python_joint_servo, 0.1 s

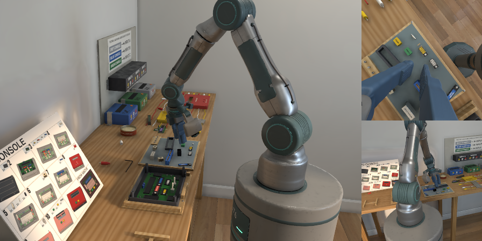R joints 50 28 119 -28 37 -42, 274 -400 60, -22 -18 -96, -28 95 -11, 21. Torso joints 130. Base. Camera 590 947 660, -21 -91 -35, -98 21 4
arm.servo_j([0.871, 0.481, 2.076, -0.492, 0.650, -0.738])
arm.gripper.move(0.021)
torso.move(0.130)
base.move(0.000, 0.000, 0.000)

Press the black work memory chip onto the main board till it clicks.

arm.servo_j([0.847, 0.493, 2.085, -0.659, 0.665, -0.707])
